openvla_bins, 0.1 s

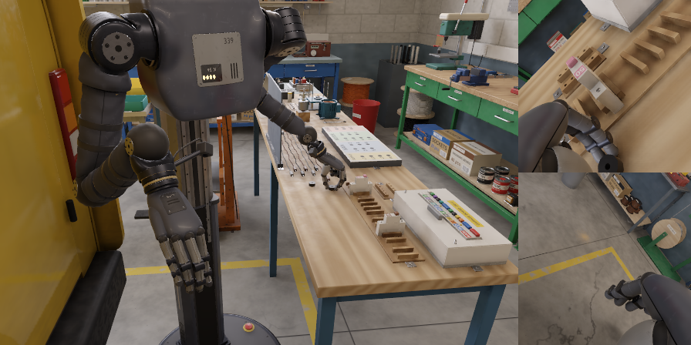R -123 159 673, 0 91 41, 56 34 -75, 96, tips 15 -12 123, 21 106 124, 4 106 125, -13 107 122, -28 104 102. L 279 52 1451, 0 91 41, -100 -3 8, 18, tips 15 -29 124, 24 -61 125, 6 -63 125, -10 -40 65, -21 -40 58. Base. Camera 664, 0 -91 -41

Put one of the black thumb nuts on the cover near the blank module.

128 128 128 128 128 128 255 128 128 128 128 128 128 128 128 128 128 128 128 128 128 128 128 121 124 128 128 127 5 128 127 128 128 128 128 128 129 128 128 128 127 129 128 127 128 128 128
